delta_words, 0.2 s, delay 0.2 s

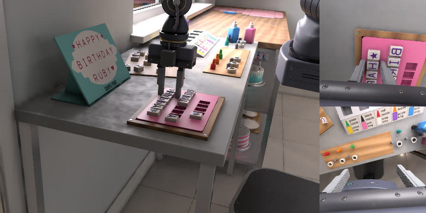R 327 52 1336, 0 100 0, 48 0 88, 110. L 44 297 805, 0 100 0, 95 0 -32, 34. Camera 322, 2 39 92, 100 -6 0

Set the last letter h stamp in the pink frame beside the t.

R right 0 L up 8 tipaway 0 open 6
